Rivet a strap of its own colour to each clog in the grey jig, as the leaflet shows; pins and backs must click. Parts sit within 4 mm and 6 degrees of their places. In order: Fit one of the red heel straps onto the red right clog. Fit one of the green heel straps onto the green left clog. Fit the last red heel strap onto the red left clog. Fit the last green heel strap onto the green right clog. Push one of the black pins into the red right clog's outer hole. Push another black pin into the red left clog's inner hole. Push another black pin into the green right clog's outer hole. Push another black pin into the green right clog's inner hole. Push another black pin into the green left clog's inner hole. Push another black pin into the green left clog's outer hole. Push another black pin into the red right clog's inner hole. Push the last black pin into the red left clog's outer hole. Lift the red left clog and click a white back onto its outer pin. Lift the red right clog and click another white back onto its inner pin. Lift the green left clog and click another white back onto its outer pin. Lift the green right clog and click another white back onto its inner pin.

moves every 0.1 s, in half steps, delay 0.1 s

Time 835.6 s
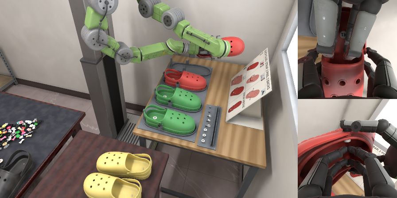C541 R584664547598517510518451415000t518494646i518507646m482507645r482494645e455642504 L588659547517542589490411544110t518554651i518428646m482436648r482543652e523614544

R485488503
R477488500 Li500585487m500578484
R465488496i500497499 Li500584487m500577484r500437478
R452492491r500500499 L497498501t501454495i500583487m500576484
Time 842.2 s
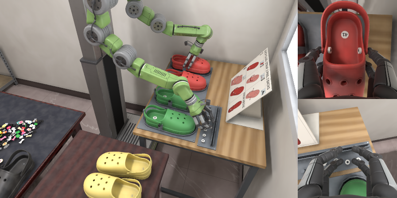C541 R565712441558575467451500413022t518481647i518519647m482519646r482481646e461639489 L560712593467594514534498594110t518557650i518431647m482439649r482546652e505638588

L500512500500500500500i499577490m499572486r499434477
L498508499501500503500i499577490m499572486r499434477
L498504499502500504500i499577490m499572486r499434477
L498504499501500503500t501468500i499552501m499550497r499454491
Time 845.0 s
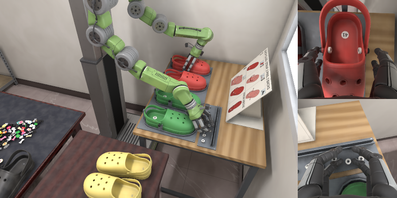C541 R565719441558575467451500413022t518481647i518519647m482519646r482481646e463640488 L560715593465592515534498594126t519576645i518424645m482424645r482576646e507638588

Rt500503500i500496500m500498500r500502500
Rt500505500i500494500m500495500r500505500
Rt500505500
Rt500505500i500494500m500495500r500505500
Rt500505500i500494500m500495500r500505500
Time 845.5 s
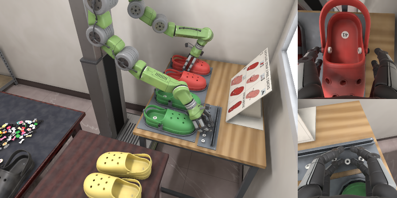C541 R565719441558575467451500413012t518486647i518514647m482515647r482485647e463640488 L560715593465592515534498594126t519576645i518424645m482424645r482576646e507638588

Rt500505500i500494500m500499500r500501500
Rt500505500i500494500m500501500
Rt500505500i500494500
Rt500501499i500498499m500497499r500503499
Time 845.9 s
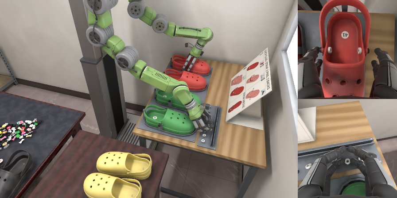C541 R565719441558575467451500413000t518492647i518507647m482515647r482485647e463640488 L560715593465592515534498594126t519576645i518424645m482424645r482576646e507638588

Rt500503498i500494496m500491497r500508497
Rt500506496i500489494m500486495r500513495
R498496499t500508496i500488494m500485494r500515494
R498492499t500502499i500497499m500494498r500506498
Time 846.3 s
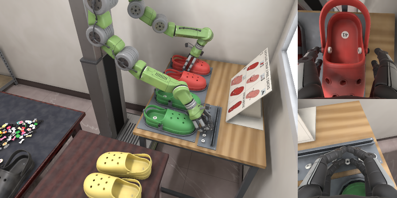C541 R565719441558575467451500413000t518493646i518505646m482513646r482487646e463640488 L560715593465592515534498594126t519576645i518424645m482424645r482576646e507638588

R497486501
R496486502
R500484500
R498488499
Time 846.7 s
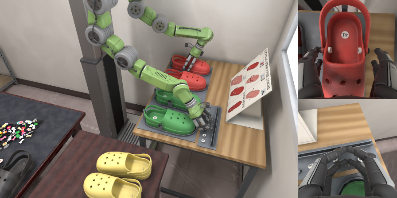C541 R565716441558575467451500413000t518492646i518505646m482508645r482493645e463640488 L560715593465592515534498594126t519576645i518424645m482424645r482576646e507638588

R498492499t500503501i500499501m500499502r500501502
hold
Ri500499500
Rt500502499i500497499m500499500r500501500
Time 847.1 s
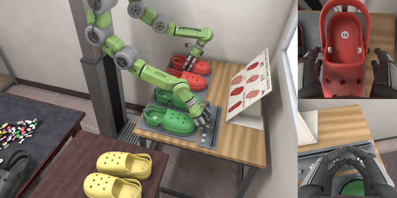C541 R565715441558575467451500413000t518493648i518507648m482508647r482493647e462640489 L560715593465592515534498594126t519576645i518424645m482424645r482576646e507638588

Rt500504498i500494497m500497498r500503498
Rt500500499i500498498m500500499r500500499
Rt500493499i500506499m500507500r500493500
Rt500489500i500512500m500511501r500489501
Rt500489500
Ri500508500r500493500
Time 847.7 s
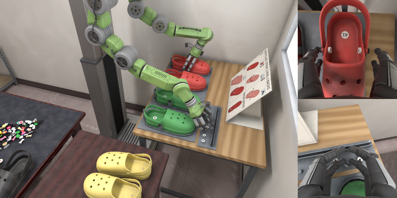C541 R565715441558575467451500413011t518486647i518513647m482514647r482486647e462640489 L560715593465592515534498594126t519576645i518424645m482424645r482576646e507638588

Rm500503500r500497500
hold
hold
hold
R497484501t500495500i500505500m500505500r500494500
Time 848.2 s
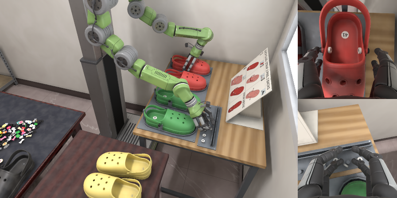C541 R565715441558575467451500413021t518481647i518518646m482518647r482482647e462640489 L560715593465592515534498594126t519576645i518424645m482424645r482576646e507638588

R497470501t500490500i500511500m500511500r500489500
R497460501t500487500i500514500m500514500r500486500
R499460502
R500468500
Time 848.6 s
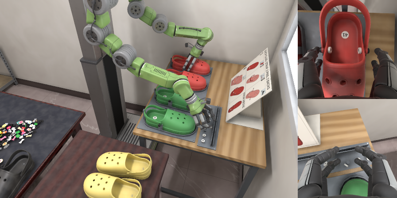C541 R565709441558574467451500413042t518470647i518529647m482529647r482471647e461638489 L560715593465592515534498594126t519576645i518424645m482424645r482576646e507638588

R498478499
R498488499
hold
hold
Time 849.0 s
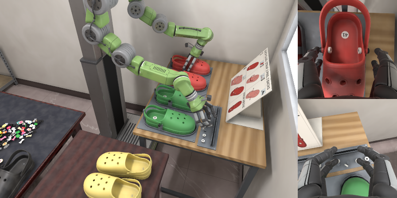C541 R565705441558575467451500413049t518467647i518533647m482533647r482467647e460637490 L560715593465592515534498594126t519576645i518424645m482424645r482576646e507638588

hold
R503506506501492498500t500506500i500495500m500494500r500506500 L497492501
R511512513503484495500t500512500i500489500m500488500r500511500 L497482501
R515516518504478493500t500513500i500488500m500487500r500512500 L498474499
R514518520502474492500t500506500i500489500m500494500r500507500 L500470500
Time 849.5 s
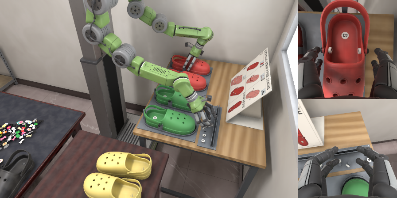C541 R567707443561574471456501410041t518473647i518529647m482529647r482471647e460638489 L560714593465592514534498594126t519576645i518424645m482424645r482576646e507638588

R511520520502470492500t500504500i500495500m500495500r500506500 L500466500
R511518520502470492500t500503499i500498499m500496499r500503499 L500460500
R507514516501474491500t500507498i500494498m500491497r500508497 L510450499
R505510512501478491500t500501500i500499500m500499500r500501500 L521444500
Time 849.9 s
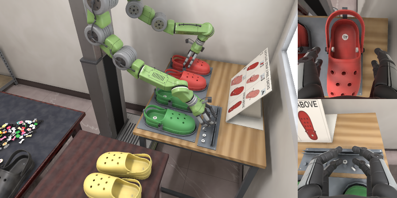C541 R570711448569571486475505403023t518481647i518520646m482520647r482480647e461640488 L560707593465593514534498594126t519576645i518424645m482424645r482576646e506635588

R502506508501484494500 L530442501501500498500
R499504506499490497500t500497501 L529448503
R498500503498494499500 L525458501
R499498502 L521470500501498498500
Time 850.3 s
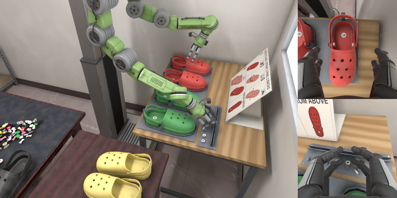C541 R571713450573568495488506401020t518482647i518518646m482518647r482482646e461642486 L566695593466593515534497594126t519576645i518424645m482424645r482576646e510629588

L511484502
L502494501500500500500
hold
hold
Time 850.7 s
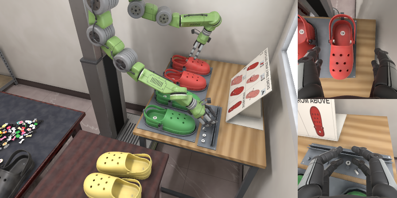C541 R571713450573568495489505401021t518481647i518518646m482519647r482481647e462642486 L569691593466593515533497594126t519576645i518424645m482424645r482576646e513626588

R497498501505500512500m500499500r500501500
R496498502508500526500t500501500i500499500
R494496506511502537500
R491500508511504545500
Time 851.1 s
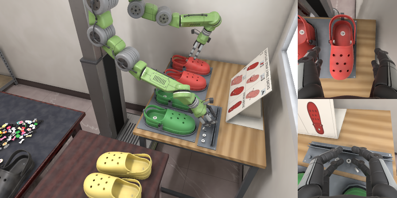C541 R570713450565576498488508401020t518482647i518518646m482518647r482482647e464640485 L569691593466593515534497594126t519576645i518424645m482424645r482576646e513626588

R488500509508506551500
R488502509508510553500
R486504508506514554500
R488504505503514550500e591456479
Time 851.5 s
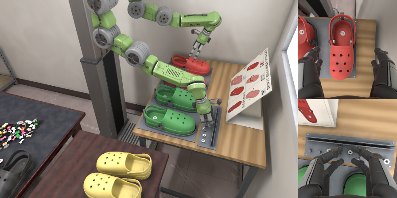C541 R568714452533594501479508403019t518482647i518517646m482518647r482482647e477631481 L569691593466593515534497594126t519576645i518424645m482424645r482576646e513626588

R491504499501514542500
R492502498501512535500
R495498497500508523500
R494498499501504514500
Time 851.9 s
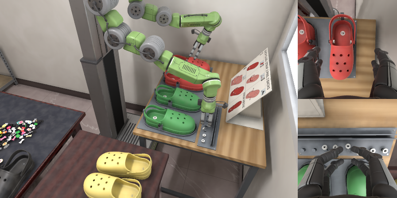C541 R565716452504600500468501405019t518482647i518517646m482518647r482482647e494622477 L569691593466593515534497594126t519576645i518424645m482424645r482576646e513627588

hold
hold
R497498501500500500500
hold
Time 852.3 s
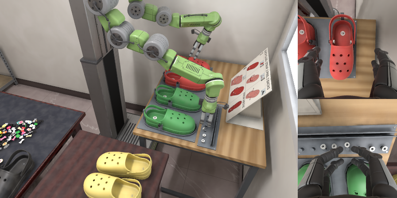C541 R565716452500600500467500406019t518482647i518517646m482518647r482482647e499620476 L569691593466593515534497594126t519576645i518424645m482424645r482576646e513627588

hold
R500506500
R498516499e505510499
R497522501
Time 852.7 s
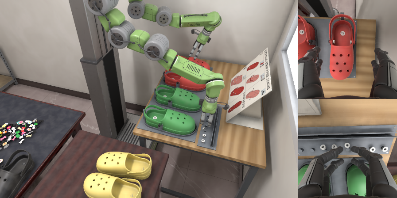C541 R565717452500600500467500406019t518482647i518517646m482518647r482482647e499620476 L569691593466593515534497594126t519576645i518424645m482424645r482576646e513627588

R497522501
R500516500
R495516501
R497510501
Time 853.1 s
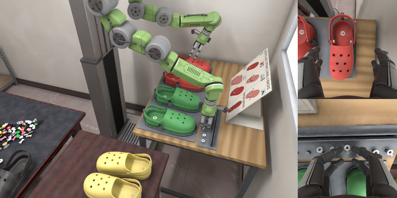C541 R565722452500600500467500406019t518482647i518517646m482518647r482482647e501622475 L569691593466593515534497594126t519576645i518424645m482424645r482576646e513627588

R497506501
hold
hold
Rt500503500i500498500m500497500r500503500
Rt500505500i500496500m500495500r500505500
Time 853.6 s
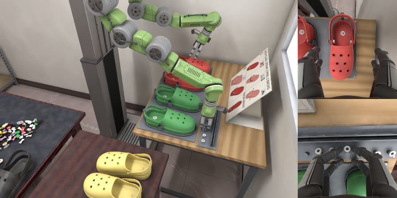C541 R565723452500600500467500406019t518483647i518517646m482518647r482482647e502622475 L569691593466593515534497594126t519576645i518424645m482424645r482576646e513627588

Rt500505500i500496500m500495500
Rt500505500i500496500m500495500r500505500
Rt500505500i500496500m500495500r500505500
Rt500505500i500495500m500495500r500505500
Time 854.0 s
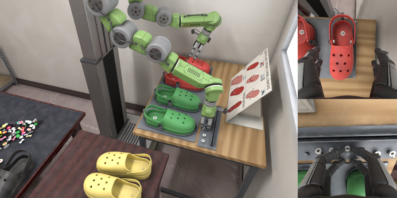C541 R565723452500600500467500406009t518488647i518514646m482512647r482488647e502622475 L569691593466593515534497594126t519576645i518424645m482424645r482576646e513627588

Rt500499500i500501500m500495500r500505500
Ri500501500m500494500r500505500
Rt500503499i500497499m500498499r500502499
Rt500508497i500491497m500494497r500506497
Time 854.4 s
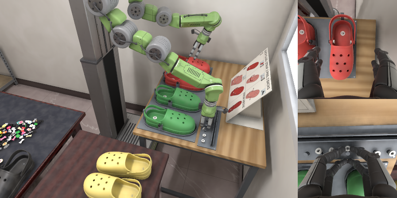C541 R565723452500600500467500406010t518488647i518514647m482507647r482493647e501622475 L569691593466593515534497594126t519576645i518424645m482424645r482576646e513627588

Rt500509497i500489496m500493496r500507496
R496496500
R495494501
R497490501
